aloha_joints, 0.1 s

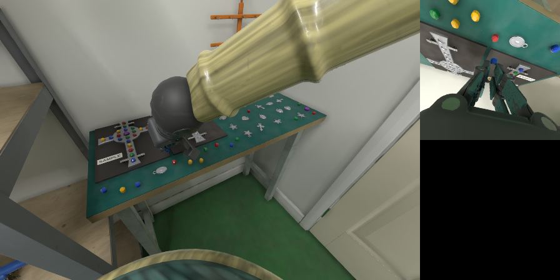R joints 149 3 79 128 91 30 -104, 351 332 77, 28 60 -75, -91 42 0, 11. Torso joints 260. Camera 123 43 368, 66 39 -64, 51 -86 0
[2.599, 0.053, 1.373, 2.228, 1.580, 0.525, -1.823, 0.10, 0.260]

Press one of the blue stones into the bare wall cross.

[2.557, 0.091, 1.316, 2.193, 1.592, 0.531, -1.904, 0.00, 0.260]
